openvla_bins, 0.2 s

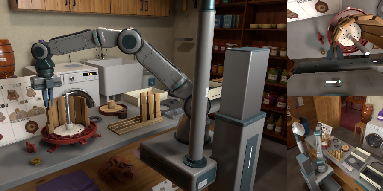R -406 35 991, -1 96 28, 77 -17 62, 9. Base. Camera 1265, 1 -96 -28

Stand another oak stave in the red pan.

129 131 129 128 128 128 1 128 128 128
